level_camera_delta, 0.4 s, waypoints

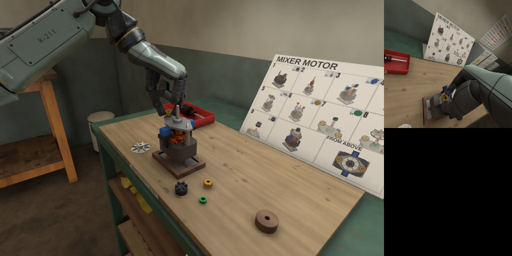R -57 192 505, 0 100 0, 100 0 -2, 5, tips 18 40 148, 21 73 150, 9 54 76, -13 52 67. Camera 350, 1 43 90, 100 -2 0

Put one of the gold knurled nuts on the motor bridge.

R501500502500503500499t499500500i500501500m500500500r500500500
